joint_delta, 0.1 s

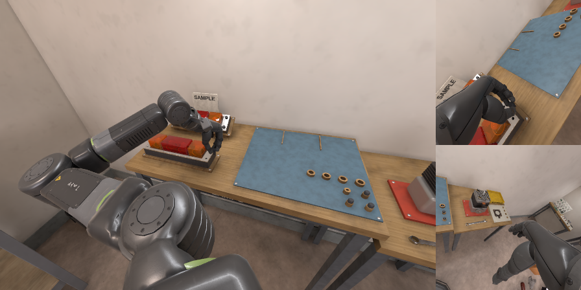R joints 122 26 -71 102 -95 107 -106, 431 -57 338, 0 0 -100, 100 0 0, 96, tips 15 -12 123, 21 106 124, 4 106 125, -13 107 122, -28 104 102. L joints 107 137 -86 128 81 -69 16, 200 558 97, 1 0 -100, -91 -41 0, 7, tips 15 -32 124, 24 -55 125, 6 -54 126, -10 -42 59, -22 -40 54. Torso joints 247. Base. Head 69 36. Camera 62 84 485, 25 76 -60, 93 -36 -7

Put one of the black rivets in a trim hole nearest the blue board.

R502499501498501501499500 L507535492467522508423493t500495498i499502499m501502499r500500500l501500501 T498 B500500500
